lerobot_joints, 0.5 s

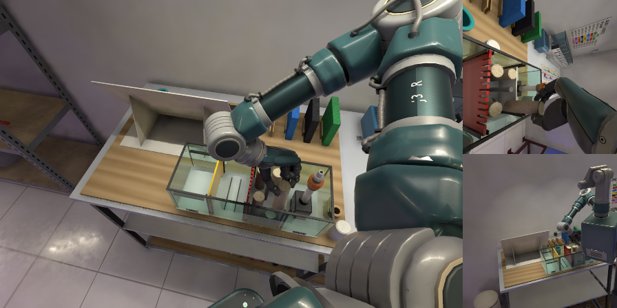R joints 107 50 -133 129 90 -106 148, 287 -271 208, -53 -7 -84, 14 -99 0, 25, tips 14 25 124, 24 65 126, 6 65 125, -10 43 56, -22 42 51. Torso joints 774. Base. Head -28 54. Camera 117 -39 705, 51 -27 -81, -47 -88 0
{"j1.pos": 106.5, "j2.pos": 49.8, "j3.pos": -133.4, "j4.pos": 128.9, "j5.pos": 90.4, "j6.pos": -106.0, "j7.pos": 147.6, "grip.pos": 26, "thumb_x.pos": 14.2, "thumb_y.pos": 25.2, "thumb_z.pos": 124.5, "index_x.pos": 24.0, "index_y.pos": 64.9, "index_z.pos": 126.0, "middle_x.pos": 6.0, "middle_y.pos": 65.5, "middle_z.pos": 124.8, "ring_x.pos": -10.1, "ring_y.pos": 43.5, "ring_z.pos": 55.6, "little_x.pos": -22.0, "little_y.pos": 41.9, "little_z.pos": 50.7, "t1.pos": 774.0, "forward.pos": 0.0, "left.pos": 0.0, "turn_left.pos": 0.0, "pan.pos": -28.1, "tilt.pos": 54.4}

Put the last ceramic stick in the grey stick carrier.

{"j1.pos": 101.7, "j2.pos": 47.1, "j3.pos": -135.2, "j4.pos": 127.0, "j5.pos": 85.3, "j6.pos": -101.3, "j7.pos": 151.5, "grip.pos": 11, "thumb_x.pos": 15.7, "thumb_y.pos": 43.1, "thumb_z.pos": 119.6, "index_x.pos": 23.0, "index_y.pos": 55.2, "index_z.pos": 123.6, "middle_x.pos": 6.3, "middle_y.pos": 58.8, "middle_z.pos": 122.0, "ring_x.pos": -10.0, "ring_y.pos": 43.1, "ring_z.pos": 55.8, "little_x.pos": -21.5, "little_y.pos": 41.7, "little_z.pos": 50.9, "t1.pos": 775.0, "forward.pos": 0.1, "left.pos": 0.1, "turn_left.pos": 0.0, "pan.pos": -28.1, "tilt.pos": 54.4}
